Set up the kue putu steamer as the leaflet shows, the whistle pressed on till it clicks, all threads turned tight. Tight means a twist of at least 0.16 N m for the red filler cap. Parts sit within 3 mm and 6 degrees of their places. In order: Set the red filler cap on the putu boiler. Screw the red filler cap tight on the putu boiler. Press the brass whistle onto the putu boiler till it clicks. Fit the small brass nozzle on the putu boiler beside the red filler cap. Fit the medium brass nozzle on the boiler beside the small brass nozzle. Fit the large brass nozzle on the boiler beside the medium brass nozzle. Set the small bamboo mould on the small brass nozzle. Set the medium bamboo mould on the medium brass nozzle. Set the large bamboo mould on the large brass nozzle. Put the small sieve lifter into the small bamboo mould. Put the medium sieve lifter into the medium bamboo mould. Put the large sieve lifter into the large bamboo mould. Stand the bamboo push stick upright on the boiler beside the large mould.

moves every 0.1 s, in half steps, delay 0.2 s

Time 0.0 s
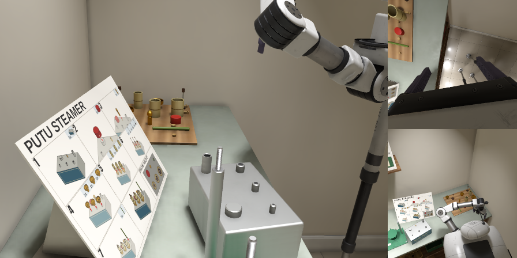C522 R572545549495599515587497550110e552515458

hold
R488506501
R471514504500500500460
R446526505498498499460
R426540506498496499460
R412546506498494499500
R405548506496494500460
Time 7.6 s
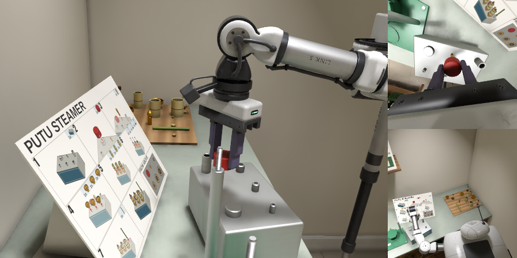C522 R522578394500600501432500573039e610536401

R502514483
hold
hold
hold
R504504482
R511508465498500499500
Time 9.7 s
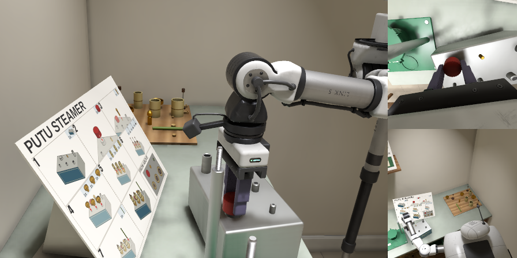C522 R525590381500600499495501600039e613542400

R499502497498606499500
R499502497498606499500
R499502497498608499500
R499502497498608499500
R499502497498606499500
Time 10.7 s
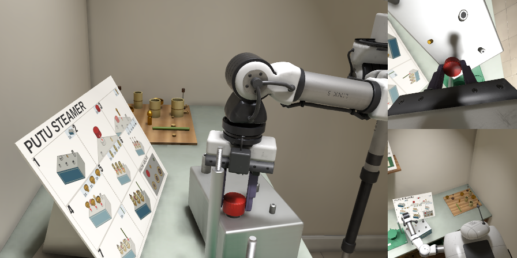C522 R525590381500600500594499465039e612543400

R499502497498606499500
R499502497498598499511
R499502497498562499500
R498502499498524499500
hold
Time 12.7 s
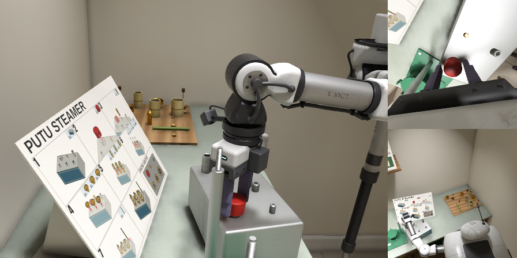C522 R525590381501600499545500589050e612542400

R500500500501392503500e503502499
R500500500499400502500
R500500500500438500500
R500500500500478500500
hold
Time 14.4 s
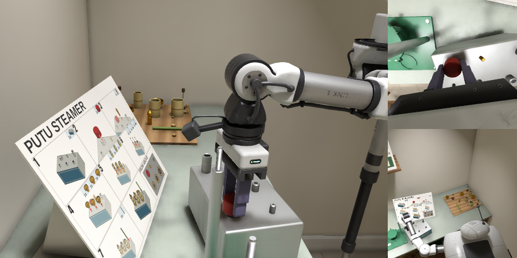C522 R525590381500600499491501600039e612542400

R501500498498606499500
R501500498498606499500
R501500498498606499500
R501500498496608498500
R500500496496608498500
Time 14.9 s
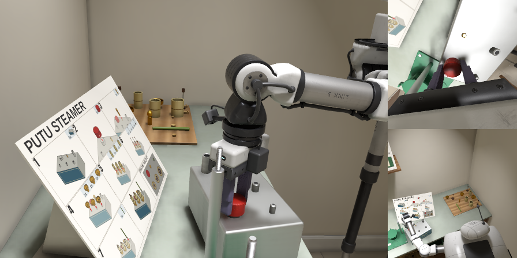C522 R525590381500600500579500561039e612543400

R500500496498606499500
R499500497498606499500
R499500497498608499500
R499500497498608499500
R497500496498606499500
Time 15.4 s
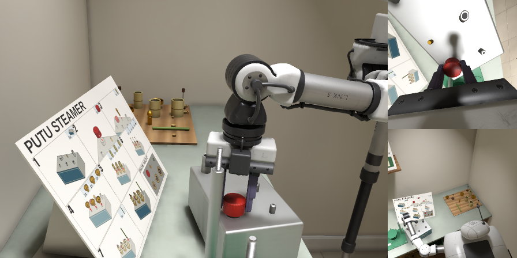C522 R525591381500600500594500466039e612543400

R497500496498606499500
R497500496498600499511
R497500496497562501500
R497500496497522501500
hold
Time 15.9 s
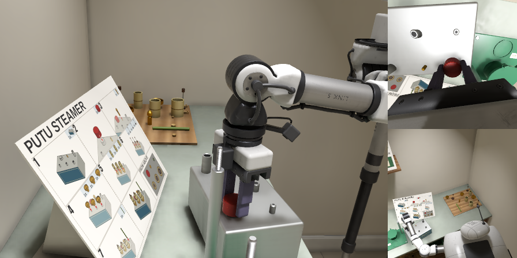C522 R525591381501600500535500406039e612544400

hold
hold
R499498502500492500500
R499500502500456500500
R500500500500416500500e500504500
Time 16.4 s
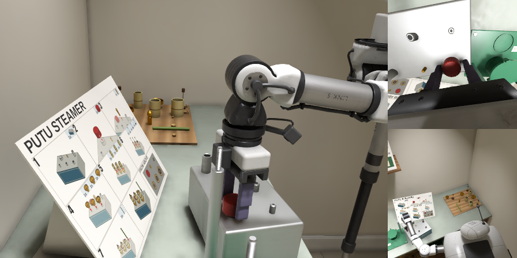C522 R525591381500600500535500406050e612544400

R500500500500398500500
R500500500499394502500
R500500500499392502500
R500500500502392501500
R500500500502394501500
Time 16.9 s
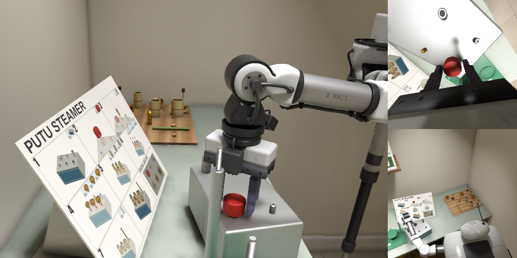C522 R525591381500600499595499470050e612543400

R500500500502394501500
R500500500501394503500e503502499
R500500500499394502500
R500500500500394500500
R500500500502394501500
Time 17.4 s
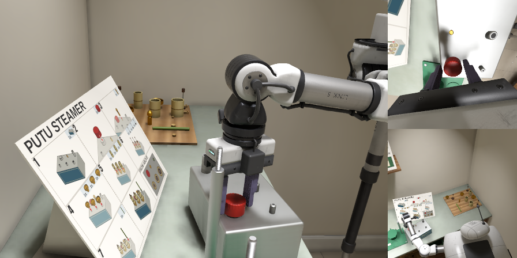C522 R525591381500600499577501564050e612543400

R500502500502394501500
R500500500502394501500e500504500
R500500500499394502500
R500500500500400500500
R500500500500438500500
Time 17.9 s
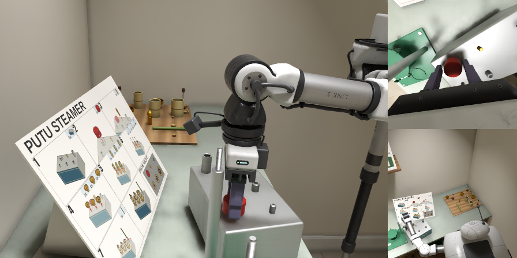C522 R525591381500600499487501599050e612543400

R500500500500478500500
hold
R500500500500500500483
R500500500
hold
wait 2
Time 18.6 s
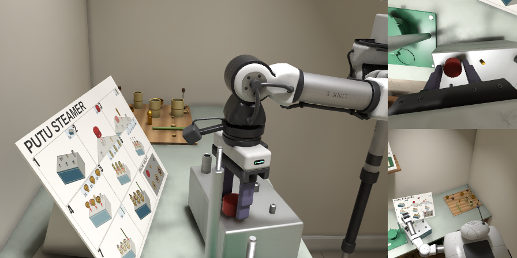C522 R525591381501600499460501592050e612542400

hold
hold
hold
R500500500500544500500
R500500500500590500500
R501500498500606500500
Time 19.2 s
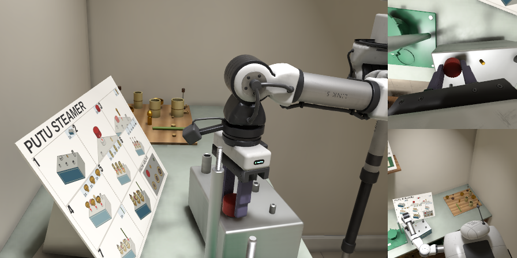C522 R525591381501600499464501593039e612542400

R501500498498606499500
R501500498498606499500
R501500498498608499500
R501500498498608499500
R501500498498606499500
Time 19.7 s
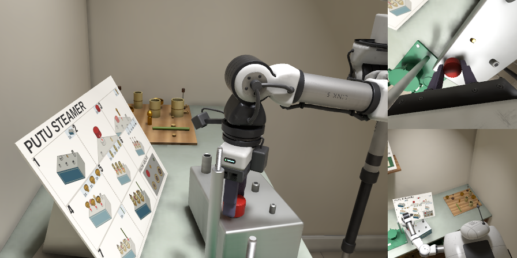C522 R525591381500600500558500581039e612543400

R500500496498606499500
R500500496498608499500
R500500496498608499500
R499500497498606499500
R499500497498606499500
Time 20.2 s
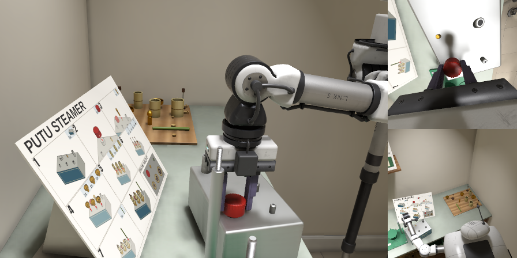C522 R525591381500600500600500494039e612544400

R497500496497606501500
R497500496496606500500
R497500496496600500511
R497500496498564499500
hold
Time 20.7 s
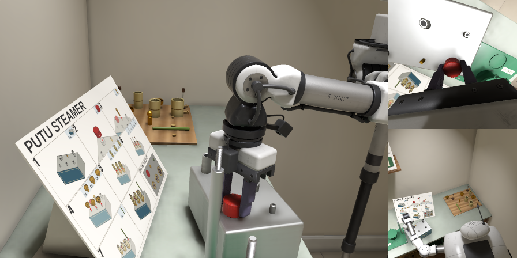C522 R525591381500600500549500413039e612544400

hold
hold
hold
R499500502500492500500
R500500500500456500500
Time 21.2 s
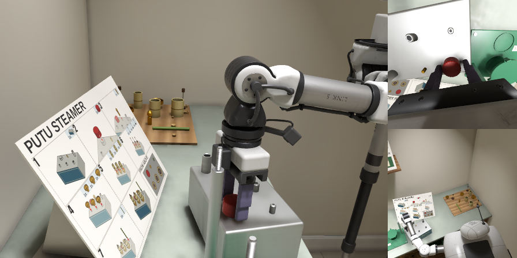C522 R525591380501600499532499405050e612544400

R500500500499418502500
R500500500499398502500e503504499
R500500500502394501500
R500500500502394501500
R500500500502396501500
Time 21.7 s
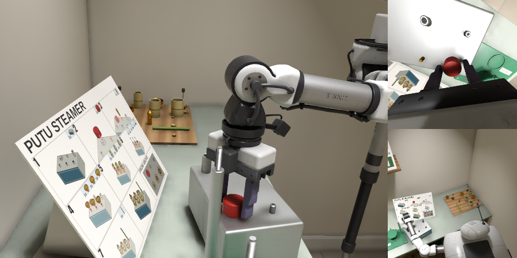C522 R525591381500600499581499442050e612544400

R500500500499396502500
R500500500500394500500
R500500500502394501500
R500500500502394501500e500504500
R502500501499394502500
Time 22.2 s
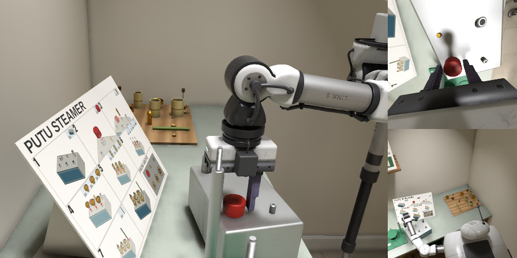C522 R525591381501600499593500536050e612543400

R500500500499396502500
R500500500502396501500
R500500500502394501500
R500500500500394500500
R500500500500402500500
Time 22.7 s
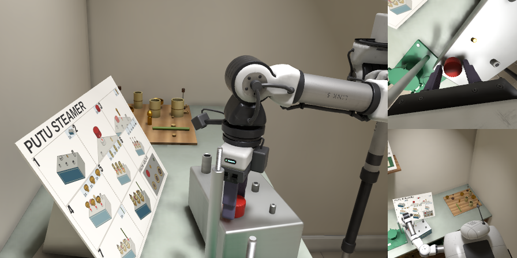C522 R525591381501600500521500598050e612543400

R500500500499438502500
hold
hold
R500500500500500500483
hold
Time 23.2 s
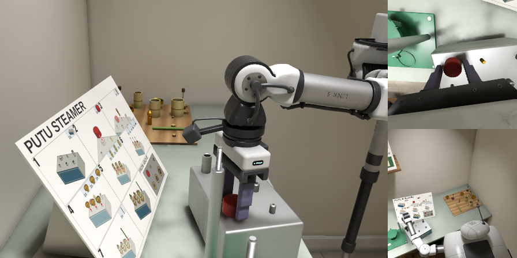C522 R525591381500600499465501593050e613542400

hold
hold
hold
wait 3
R500500500500544500500
R500500500501588498500
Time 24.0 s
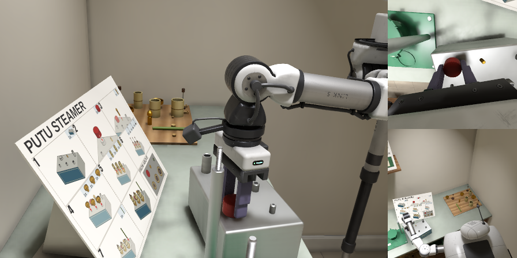C522 R525591381500600499464501593039e613542400

R501500498501604498500
R501500498500606500500
R501500498500606500500
R501500498498604499500
R499500497498604499500
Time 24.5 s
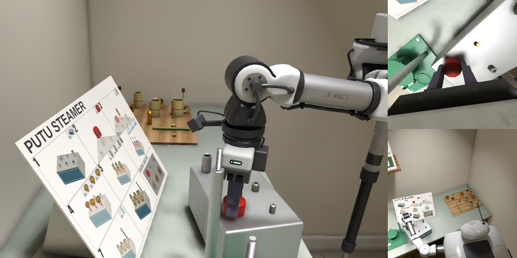C522 R525591381500600500544500590039e613543400

R499500497498606499500
R499500497498606499500e500510500
R499500497498606499500
R499500497498604499500
R499500497498604499500
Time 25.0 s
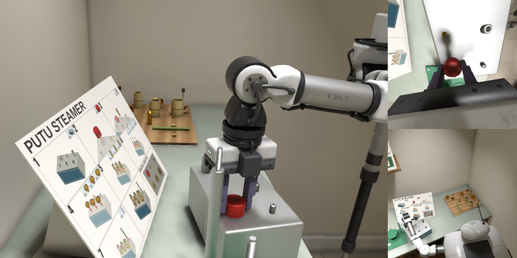C522 R525591381500600500599500513039e612544400

R499500497498606499500
R499500497498606499500
R499500497496606498500
R499500497496598498511
R499500497498560499500
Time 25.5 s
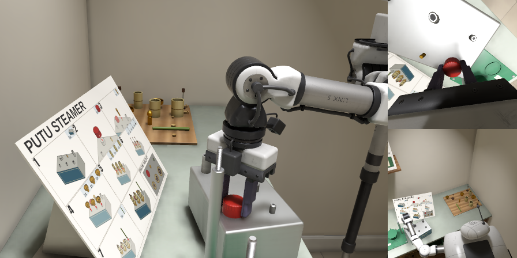C522 R525591381500600500565500424039e612545400

R499500497497522501500
hold
R498500499
hold
R500500500500492500500
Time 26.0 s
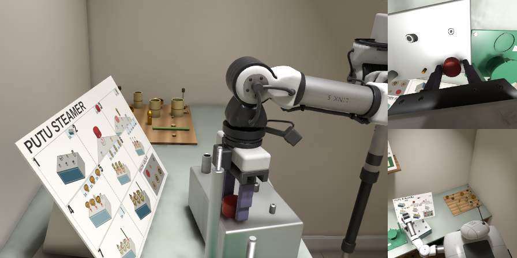C522 R525591380500600499532499405050e612544400

R500500500500456500500
R500500500500416500500
R500500500502400501500
R500500500502396501500
R500500500502396501500
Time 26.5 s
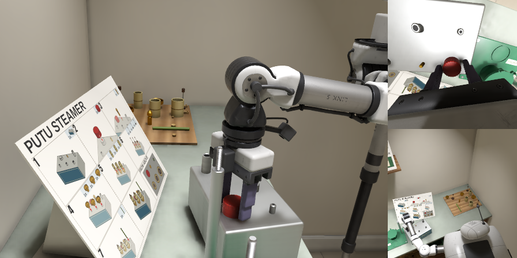C522 R525591381500600499568499427050e612544400

R499500502500396500500e502502501
R500500500500396500500
R500500500502396501500
R500500500501396503500
R500500500499396502500
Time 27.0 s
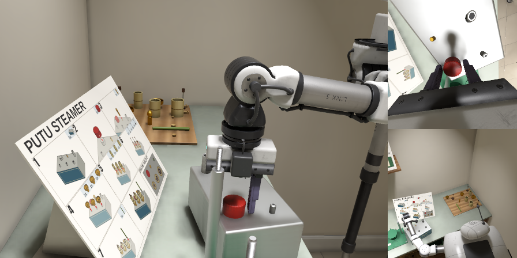C522 R525591381501600499599499516050e612544400

R500500500500396500500e502500501
R500500500502396501500
R500500500502396501500
R500500500500396500500
R500500500499396502500
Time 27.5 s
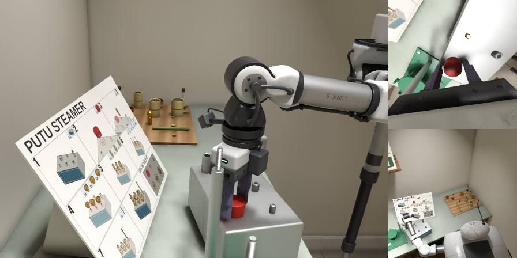C522 R525591381501600499542500591050e612543400

R500500500501402503500e501506498
R500500500502440501500
R500500500500478500500
hold
R500500500500500500483
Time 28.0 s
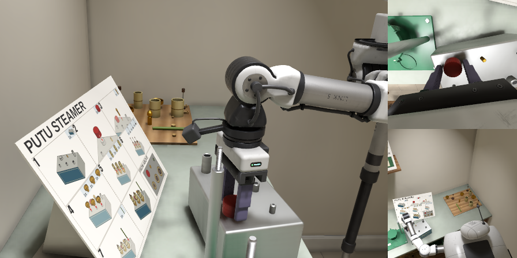C522 R525591381500600500468500595050e612543400

hold
hold
hold
hold
hold
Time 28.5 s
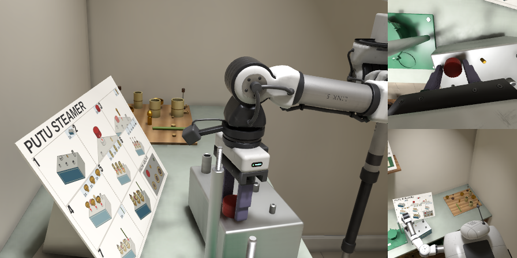C522 R525591381500600500467501594040e612543400

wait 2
R501500498498544499500
R501500498498588499500
R501500498498602499500
R501500498498602499500
R501500498498604499500
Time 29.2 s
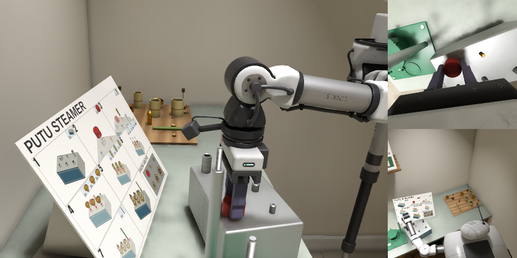C522 R525592381500600500508500600039e612544400

R501500498498604499500
R502500496498604499500
R502500496498604499500
R500500496498604499500
R500500496498604499500
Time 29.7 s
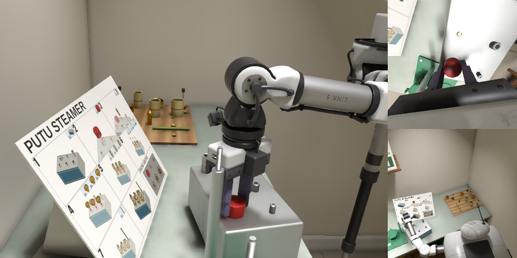C522 R525592381500600500587500549039e612544400

R500500496497604501500
R500500496497604501500
R498500495498602499500
R497500496498602499500
R497500496497604501500
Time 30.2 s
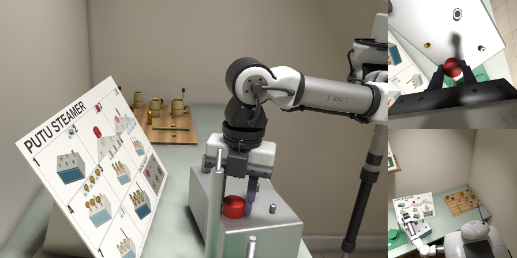C522 R525592381500600500590500455039e612544400

R497500496497598501511
R497500496497560501500
R497500496497522501500
hold
hold
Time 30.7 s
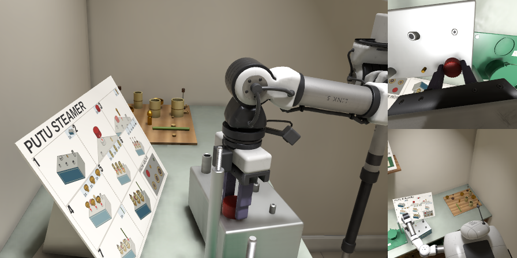C522 R525592381501600500535500406043e612544400

hold
R500500500500492500500
R500500500500456500500
R500500500500420500500
R500500500500402500500e502502501
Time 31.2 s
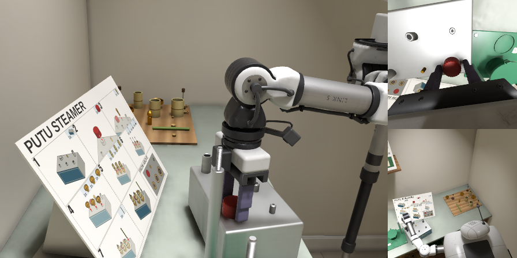C522 R525592380501600499540499409050e612544400

R500500500501398503500
R499500502501398503500
R500500500500398500500
R500500500500398500500
R500500500502398501500e500502500
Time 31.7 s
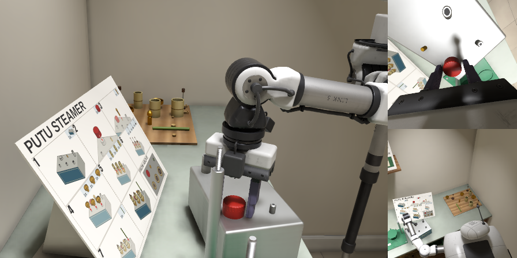C522 R525592381500600499597500477050e612544400

R500500500502398501500
R500500500502398501500
R500500500499398502500
R500500500499398502500
R500500500502398501500e500502500
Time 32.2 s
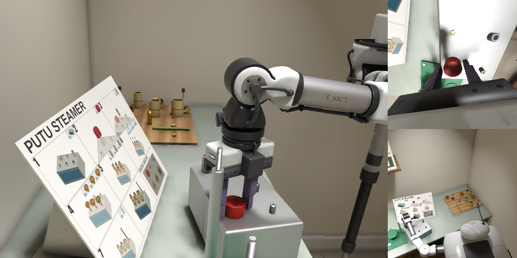C522 R525592381501600500575500567050e612543400

R500500500502398501500
R500500500500398500500
R500500500500404500500
R500500500499440502500
hold
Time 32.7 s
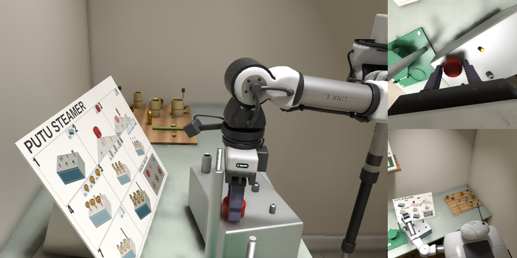C522 R525592381501600499489501599050e612543400

R500500500500498500500
R500500500500500500483
hold
hold
hold
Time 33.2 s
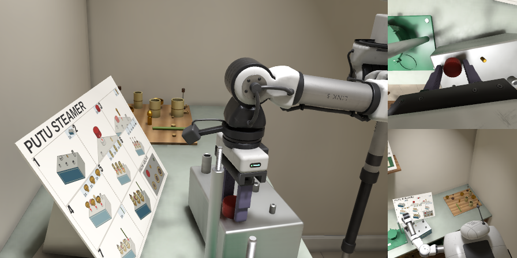C522 R525592381500600499471501596050e613543400

hold
hold
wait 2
R501500498500540500500
R501500498500582500500
R501500498499598497500
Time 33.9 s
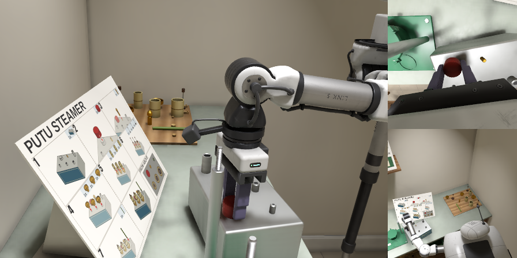C522 R525592381500600499483501599039e613543400

R501500498499600497500
R501500498498602499500
R499500497500600500500
R499500497498600499500
R499500497498600499500
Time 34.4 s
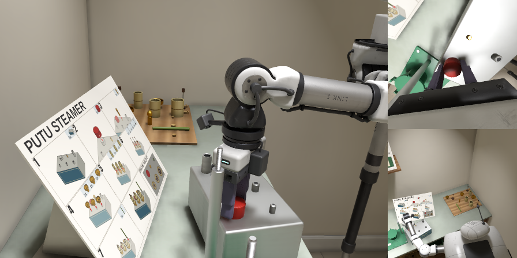C522 R525592381500600500569500573039e612543400

R499500497498600499500
R499500497498600499500
R499500497498600499500
R499500497498602499500
R499500497498602499500
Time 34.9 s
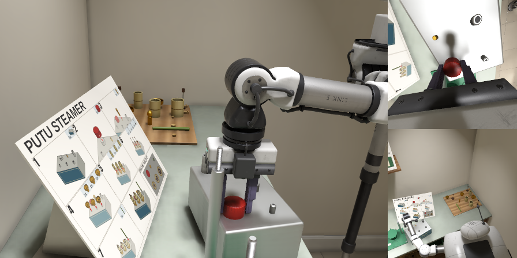C522 R525592381500600500599500488039e613544400

R499500497498600499500
R499500497498600499500
R500500500498594499500
R502500501498560499500
R502500501500524500500
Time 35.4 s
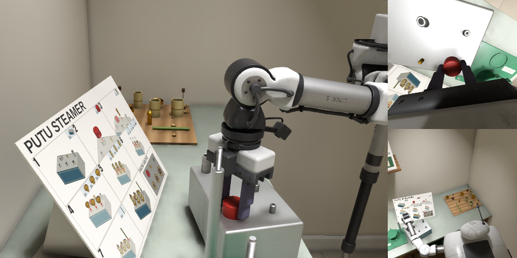C522 R525592381500600499551499414040e612544400

hold
R501500498
R501500498500502500511
hold
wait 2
R500500500
